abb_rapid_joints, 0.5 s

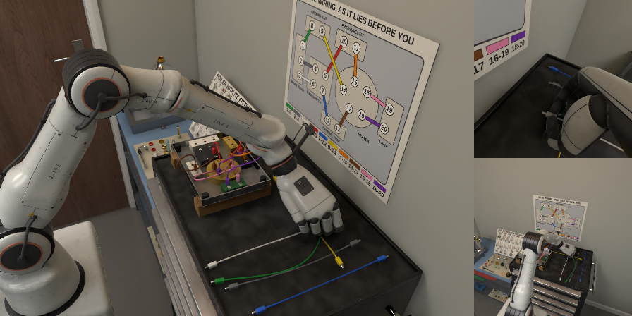R joints -2 30 97 -71 56 117, 741 -117 -3, 34 -1 -94, 7 -100 3, 0, tips 25 53 153, 26 80 156, 9 62 101, -14 57 89, -30 57 81. Torso joints 527. Base. Camera 238 -651 740, 34 72 -60, 91 -42 0
MoveAbsJ [-1.7,29.9,96.7,-71.1,55.7,117.2], vmax, fine, tool0;
g_MoveTo 0.0;
Set_thumb [25.0,52.9,153.3];
Set_index [26.3,79.7,156.0];
Set_middle [9.3,62.2,100.6];
Set_ring [-13.7,57.3,89.3];
Set_little [-30.0,56.6,80.6];
Set_torso [527.2];
Set_base [0.0,0.0,0.0];

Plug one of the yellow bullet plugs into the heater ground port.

MoveAbsJ [-1.7,28.1,96.0,-69.9,57.6,113.9], vmax, fine, tool0;
Set_thumb [24.6,54.0,153.8];
Set_index [25.9,78.8,156.1];
Set_middle [9.4,62.3,93.4];
Set_ring [-14.6,58.6,82.8];
Set_little [-29.7,58.6,74.6];
